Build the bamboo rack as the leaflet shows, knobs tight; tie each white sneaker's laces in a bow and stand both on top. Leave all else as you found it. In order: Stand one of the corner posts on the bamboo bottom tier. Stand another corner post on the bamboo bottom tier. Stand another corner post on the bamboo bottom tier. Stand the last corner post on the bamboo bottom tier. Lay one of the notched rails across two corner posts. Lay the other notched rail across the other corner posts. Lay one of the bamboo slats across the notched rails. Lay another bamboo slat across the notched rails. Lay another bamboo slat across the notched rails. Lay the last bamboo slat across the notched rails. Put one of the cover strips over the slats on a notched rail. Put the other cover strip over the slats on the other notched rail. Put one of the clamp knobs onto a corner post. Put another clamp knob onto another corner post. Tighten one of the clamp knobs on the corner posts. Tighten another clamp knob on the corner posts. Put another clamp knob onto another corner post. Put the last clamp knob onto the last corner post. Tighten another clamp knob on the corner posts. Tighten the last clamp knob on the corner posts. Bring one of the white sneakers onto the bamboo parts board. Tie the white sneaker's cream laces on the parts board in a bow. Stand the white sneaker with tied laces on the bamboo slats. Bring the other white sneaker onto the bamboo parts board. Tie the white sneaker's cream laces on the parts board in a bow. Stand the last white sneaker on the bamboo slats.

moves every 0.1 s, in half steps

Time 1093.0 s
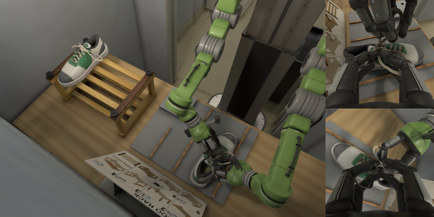C561 R539718326555571456486455412019t518482647i518518647m482506645r482495642e540681422 L544730315451569553574501568000t518505644i518491644m482481646r482519647e611674349

R497504511507526487500 L501500502
R497504511507526487500
R496504509509526486500
R496504509510526488500
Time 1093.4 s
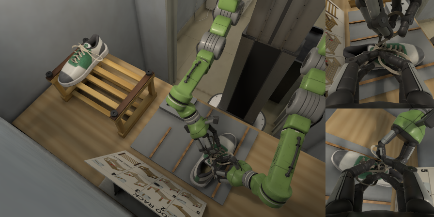C561 R538719328552569450465463414019t518482647i518518647m482506645r482495642e542682427 L544730315451569553574501568000t518505644i518491644m482481646r482519647e611675349

R497504511510526488500
R497506511509526486500e508510520
R494506510509528486500e507510519
R496504509509528486500e509508518
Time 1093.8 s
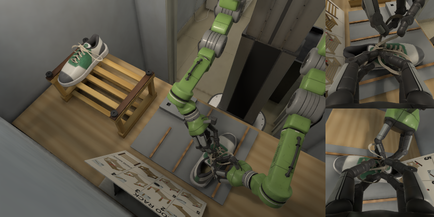C561 R537720329549568445449472419019t518482647i518518647m482506645r482495642e544684432 L544730315451569553574501568000t518505644i518491644m482481646r482519647e611675349

R496502509507526487500
R497504511507526487500
R497504511509526486500
R497506511510526488500
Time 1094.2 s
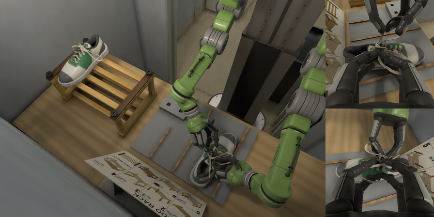C561 R536721331544567440429484431019t518482647i518518647m482506645r482495642e546685436 L544730315451569553574501568000t518505644i518491644m482481646r482519647e611675349

R496504509510526488500
R497502508508524489500
R499502507505516493500
hold
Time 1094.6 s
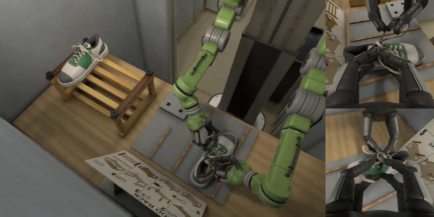C561 R535722332538567437418493443019t518482647i518518647m482506645r482495642e548685439 L544730315451569553574501568000t518505644i518491644m482481646r482519647e611675349

hold
hold
hold
Rt500501500i500495500
hold
